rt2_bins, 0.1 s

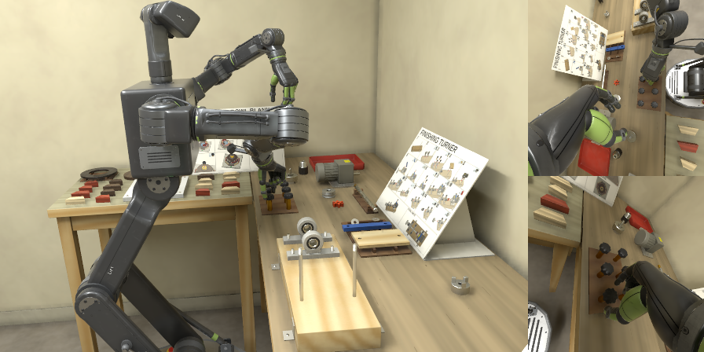R 323 133 890, 0 0 -100, 51 86 0, 30, tips 15 16 124, 15 77 125, 6 44 74, -10 40 66, -22 39 60. L 380 299 1172, -21 27 -94, -58 74 34, 40, tips 15 -19 124, 23 -75 126, 6 -74 125, -10 -41 66, -21 -39 60. Base. Camera 232 -1345 1407, 5 95 -29, 100 -7 -5

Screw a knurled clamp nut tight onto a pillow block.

0 128 128 126 128 128 128 175 128 128 128 128 128 128 128 128 128 128 128 128 128 128 128 128 128 128 128 128 128 148 128 128 128 128 128 128 128 128 128 128 128 128 128 128 128 128 128 128
